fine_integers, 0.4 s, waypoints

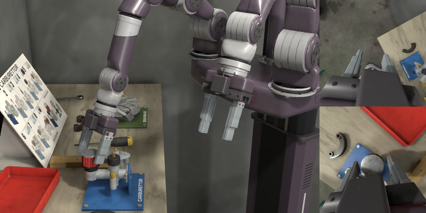R 555 -82 943, 41 9 -91, 22 -98 0, 68. L 442 324 1154, 39 14 -91, 34 -94 0, 49. Base. Camera 1027 1011 1583, -50 -78 -39, -84 54 0
55491,-8155,94308,-30080,-3298,-6622,6811,44162,32353,115362,-29596,-5121,-6479,4907,0,0,0

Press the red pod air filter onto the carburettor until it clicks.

55511,-8194,98116,-30122,-3243,-6512,6811,44252,32383,115298,-29585,-5113,-6483,4907,-5,12,5
